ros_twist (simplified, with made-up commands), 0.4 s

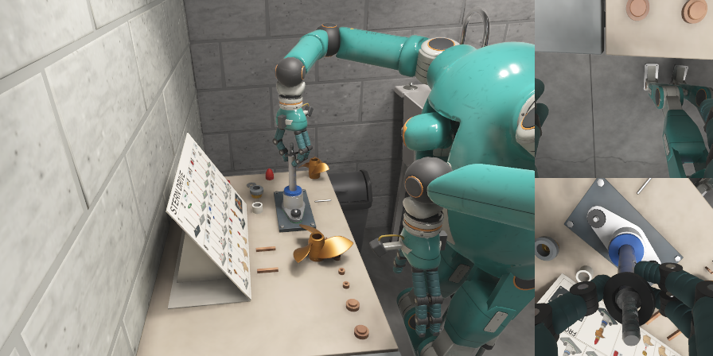R 443 -160 967, 1 1 -100, -72 70 0, 18, tips 0 -18 144, 12 17 144, -12 18 145. L 277 307 907, 0 0 -100, 0 -100 0, 126, tips 0 75 145, 12 -74 147, -12 -74 147. Base. Camera 535 842 1453, -2 -88 -47, -100 5 -5

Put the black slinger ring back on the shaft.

right_twist: {linear: {x: -0.002, y: 0.001, z: -0.023}, angular: {x: 0.00, y: 0.00, z: 0.00}}
right_gripper: {position: 0.029}
right_thumb: {thumb_x: 0.000, thumb_y: -0.030, thumb_z: 0.010}
right_index: {index_x: 0.000, index_y: 0.021, index_z: 0.008}
right_middle: {middle_x: 0.000, middle_y: 0.023, middle_z: 0.008}
left_twist: {linear: {x: 0.000, y: 0.000, z: 0.000}, angular: {x: 0.00, y: 0.00, z: 0.00}}
left_gripper: {position: 0.126}
left_thumb: {thumb_x: 0.000, thumb_y: 0.000, thumb_z: 0.000}
left_index: {index_x: 0.000, index_y: 0.000, index_z: 0.000}
left_middle: {middle_x: 0.000, middle_y: 0.000, middle_z: 0.000}
cmd_vel: {linear: {x: 0.000, y: 0.000}, angular: {z: 0.000}}
